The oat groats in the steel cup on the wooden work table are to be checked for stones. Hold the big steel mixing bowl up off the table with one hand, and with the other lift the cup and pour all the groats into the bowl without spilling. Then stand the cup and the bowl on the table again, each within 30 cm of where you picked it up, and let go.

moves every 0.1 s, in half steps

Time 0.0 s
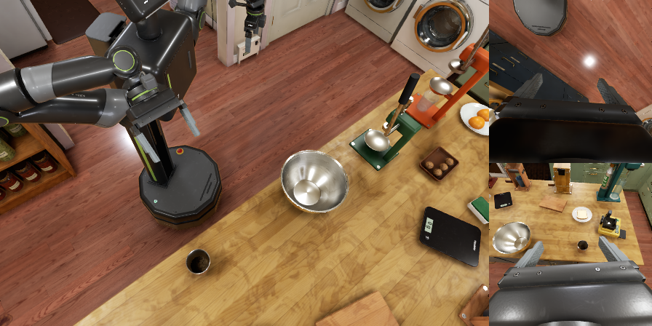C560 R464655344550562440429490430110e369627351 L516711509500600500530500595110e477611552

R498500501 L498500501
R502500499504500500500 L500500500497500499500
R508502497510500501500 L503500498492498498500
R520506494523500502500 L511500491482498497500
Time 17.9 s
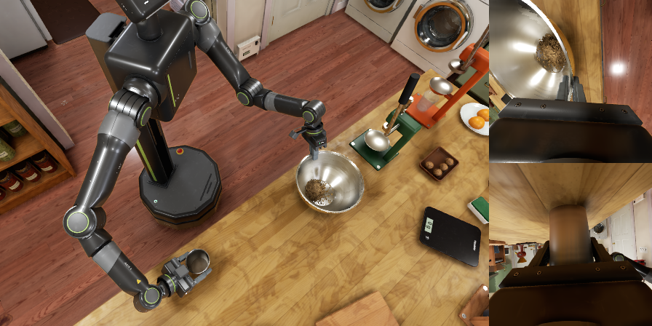C560 R475767300565548559433500575074e391717318 L580755398521592468469537587008e514729458

L498500501503500501540
L498502501500500500540
L498502501500500500540
L498498501500500500529
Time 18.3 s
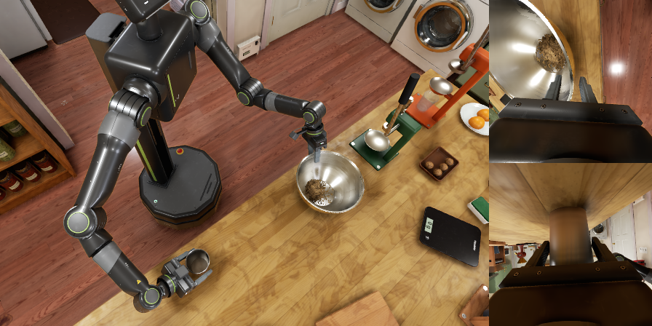C560 R474768300565548559433499575090e391717318 L580756397521593469469536588042e514729458

L499498503
R499494506
hold
L496496505
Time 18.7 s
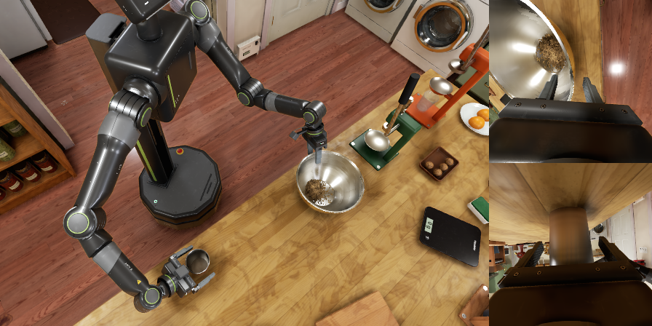C560 R475768300565548559433500575110e391717319 L580755398521593469469537588050e515729458

R492490498 L494488506
R485482491 L492476510
R474468481 L490456518
R464456473 L487436527497500499500
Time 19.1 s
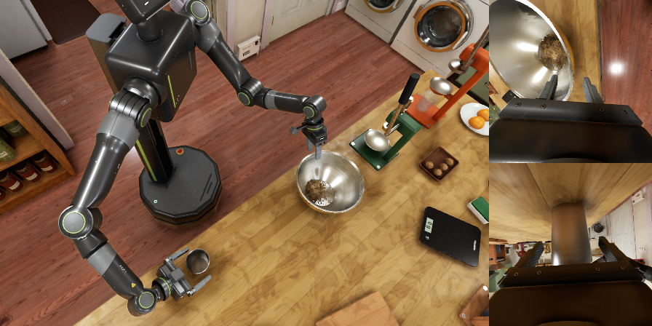C560 R471764296565548559433500575110e390713317 L579749400521593468469537588050e515729458

R457444466 L484420534496500500500
R450438463 L483414537497500502500
R448430459 L486426530
R447428458 L491448523498500501500
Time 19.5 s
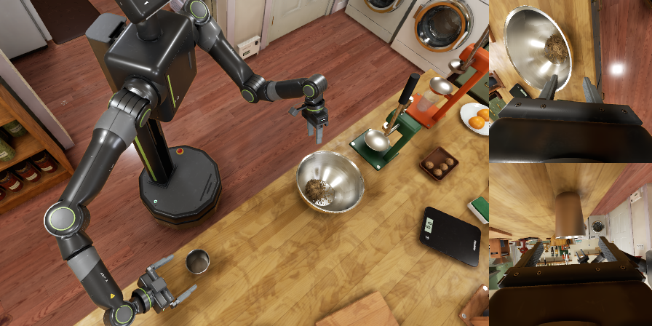C560 R460750287565548559433500575110e387700314 L576732407521592466469539587050e518727461

R457442466 L494472513
R470460479
R483478492
hold
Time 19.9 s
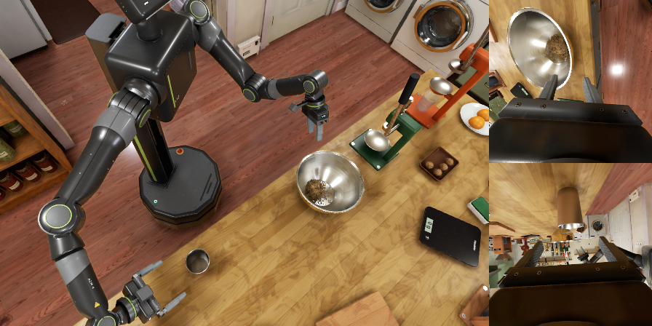C560 R455743282565548559433500575110e388693313 L576730407520592466469539587050e519726461

hold
hold
hold
R499498506
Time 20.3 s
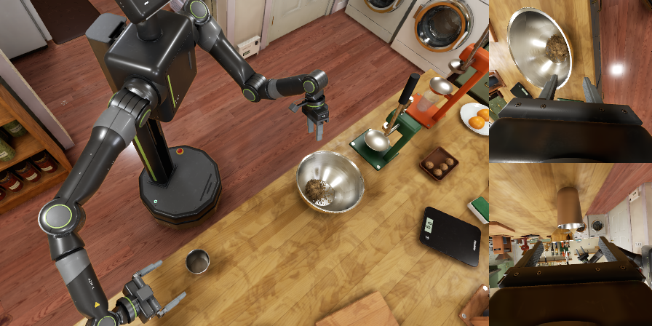C560 R455743282565548559433500575110e388693313 L576730407520592466469539587050e519726461

L499500503
R499498506
hold
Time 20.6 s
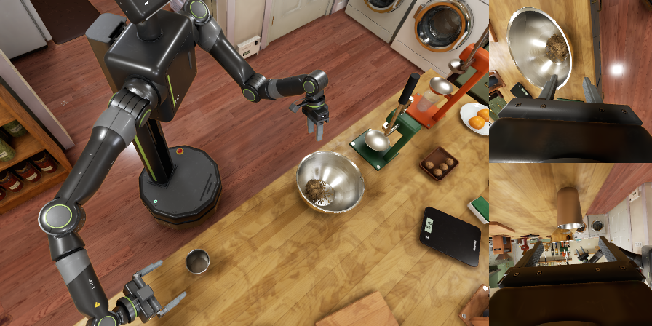C560 R455743282565548559433500575110e388694313 L576730407520592466469539587050e519726461

L499498503
hold
hold
hold
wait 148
done
